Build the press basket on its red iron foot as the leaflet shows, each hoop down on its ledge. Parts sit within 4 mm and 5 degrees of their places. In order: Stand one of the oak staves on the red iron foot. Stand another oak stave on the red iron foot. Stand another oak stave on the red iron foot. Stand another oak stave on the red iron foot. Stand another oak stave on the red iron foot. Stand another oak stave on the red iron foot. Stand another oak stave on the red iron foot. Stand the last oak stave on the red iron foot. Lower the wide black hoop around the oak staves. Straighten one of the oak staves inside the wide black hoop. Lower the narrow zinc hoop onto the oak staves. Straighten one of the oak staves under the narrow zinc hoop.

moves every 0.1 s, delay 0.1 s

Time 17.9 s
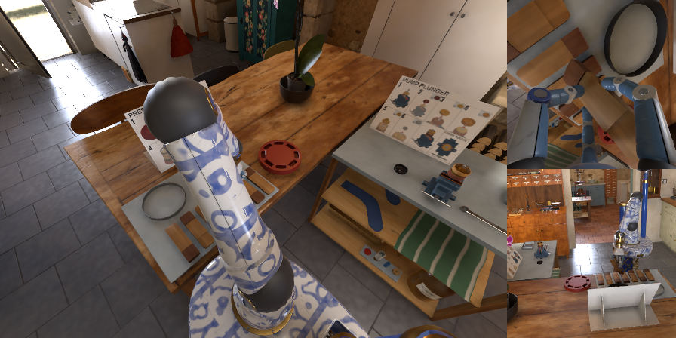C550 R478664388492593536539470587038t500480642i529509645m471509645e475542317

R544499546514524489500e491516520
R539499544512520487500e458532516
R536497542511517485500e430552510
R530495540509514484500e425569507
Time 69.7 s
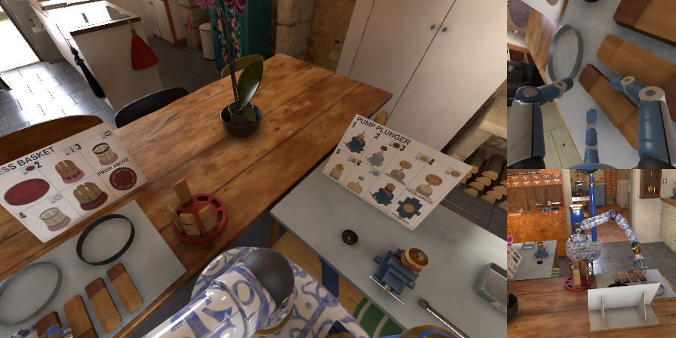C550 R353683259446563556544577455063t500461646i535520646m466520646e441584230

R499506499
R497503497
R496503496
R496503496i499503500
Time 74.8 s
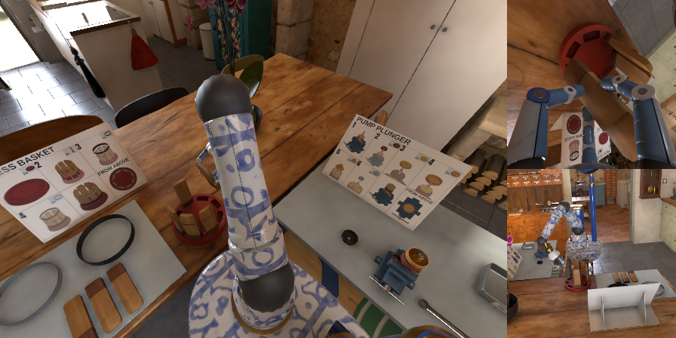C550 R462654376460581456448441438038t500480641i529507645m470509644e488557341

R506529497493505509500e512525523
R500520495497503504500
R498510496499501501500
hold
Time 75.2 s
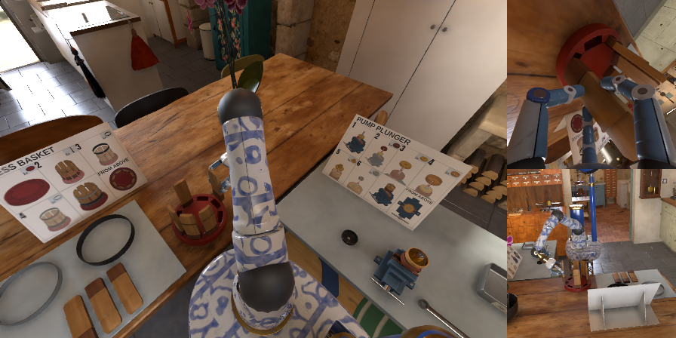C550 R464665375448571452452430448038t500480641i529507645m470509644e491564348

hold
hold
hold
hold
R496502495499501500500
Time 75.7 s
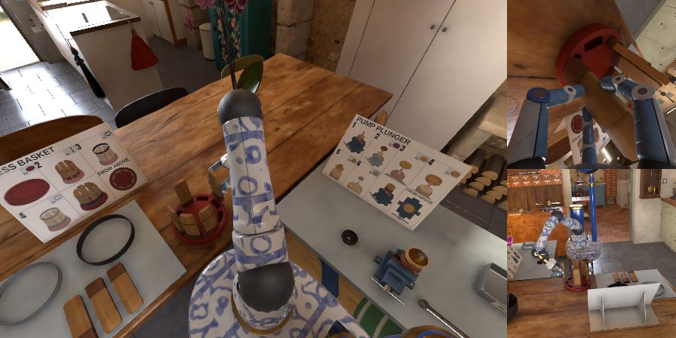C550 R464665375448571452452429448038t500480641i529507645m470509644e491564348

R493505492499502499500
R492507492
R493508493499501499500
R496508496
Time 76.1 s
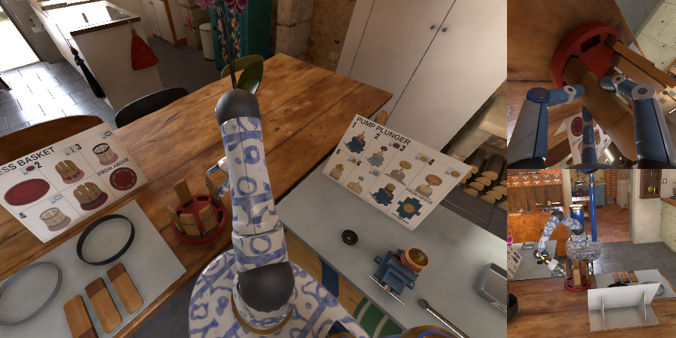C550 R461668372448571452451429450038t500480641i529507645m470509644e490564348

R499508499
R500508500
R500508500
R500508500
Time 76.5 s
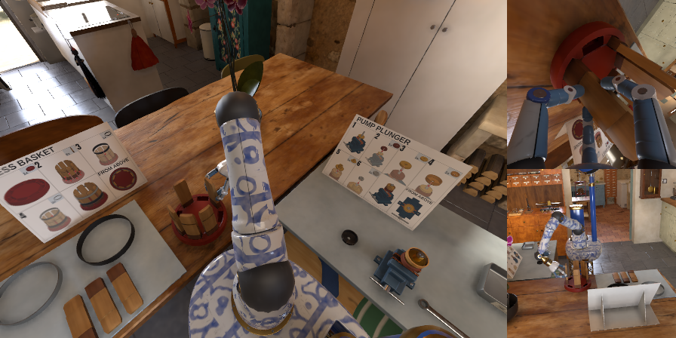C550 R460672371448570452450429450038t500480641i529507645m470509644e490566349

R501508500
hold
R500501500
hold
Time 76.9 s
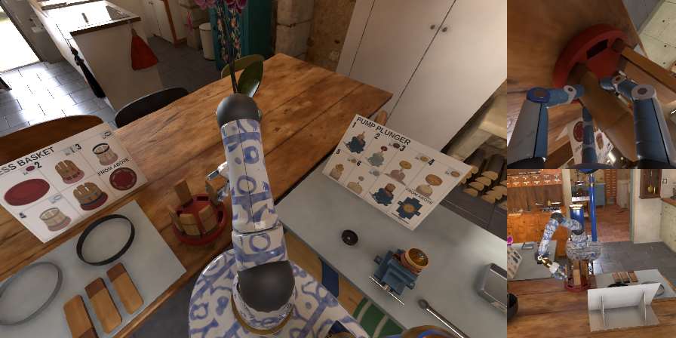C550 R460674371448570452450429450038t500480641i529507645m470509644e490568350

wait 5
R501501500t500499501i483497494m518497495
R501502500t500492503i491501498m510501498
R501502501t500485504i502508501m500507501
R502503501t500483504i506510502m496509502
R502503501i507509502m495507502
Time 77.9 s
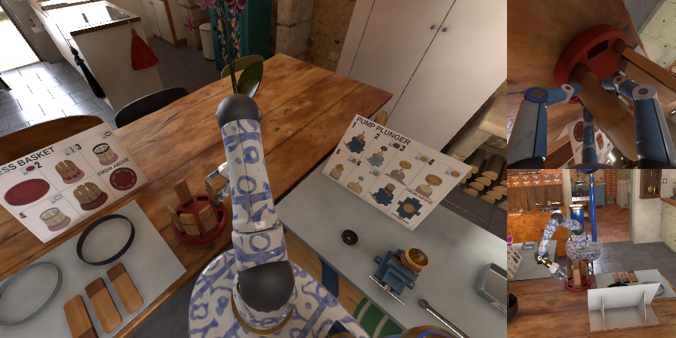C550 R461675371448570452450429450046t500472644i530510645m469512645e490568351

R502502502t500495501i504508501m496507501
R502502502i501503500m499503500
R503501502m500501500
R505499505
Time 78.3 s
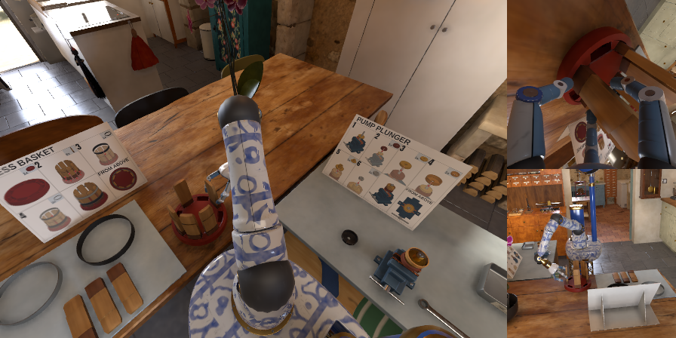C550 R462676372448570452450429450064t500461647i535521647m465521647e490570351

R508497508
R511495511
R512491513501499500500
R512482517503496497500
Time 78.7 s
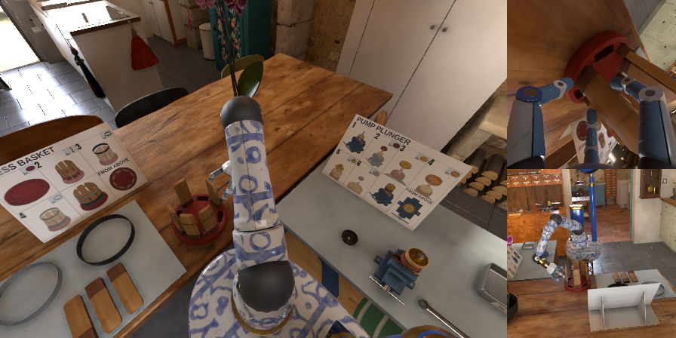C550 R466674376448571452450429450064t500461647i534520647m465520647e493570352

R508470519505492493500e490488491
R498456515508487490500e480477480
R487446508511484488500
R477444495515482487500
